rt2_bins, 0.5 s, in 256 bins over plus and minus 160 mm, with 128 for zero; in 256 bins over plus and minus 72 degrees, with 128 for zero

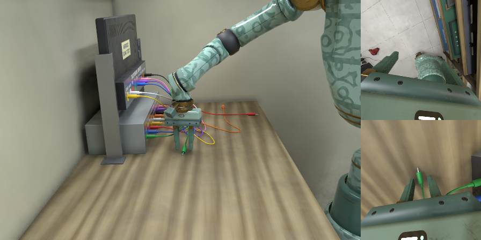R 367 -506 801, 3 2 -100, 46 -89 0, 33. L 461 242 885, 0 0 -100, 0 -100 0, 110. Base. Camera 1176 181 1230, -72 -62 -31, -64 77 -5

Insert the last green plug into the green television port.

0 128 127 127 128 128 128 255 128 128 128 128 128 128 0 128 128 128
